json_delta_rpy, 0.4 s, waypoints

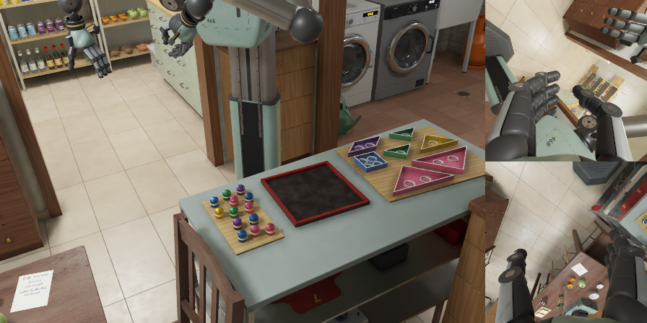R 490 -379 1252, 0 0 -100, 0 100 0, 126, tips 0 -75 145, 23 74 147, 0 74 147, -23 74 147. L 406 -72 1336, -27 -68 -68, 11 -72 68, 20, tips 0 20 145, 23 -18 146, 0 -18 146, -23 -18 146. Base. Camera 1673 758 1817, -76 -36 -54, -39 92 -6

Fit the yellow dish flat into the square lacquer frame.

{"right": {"position": {"x": 0.1, "y": 0.5, "z": 0.4}, "rotation": {"roll": -0.1, "pitch": -0.1, "yaw": 0.0}}, "left": {"position": {"x": 31.4, "y": 29.5, "z": 42.5}, "rotation": {"roll": -14.8, "pitch": 8.0, "yaw": 9.0}, "grip": 0.17, "thumb": {"thumb_x": 0.0, "thumb_y": 0.7, "thumb_z": 0.4}, "index": {"index_x": 0.0, "index_y": -0.3, "index_z": -0.3}, "middle": {"middle_x": 0.0, "middle_y": -0.3, "middle_z": -0.3}, "ring": {"ring_x": 0.0, "ring_y": -0.3, "ring_z": -0.3}}, "base": {"forward": 0.0, "left": -0.1, "turn_left": 0.0}}
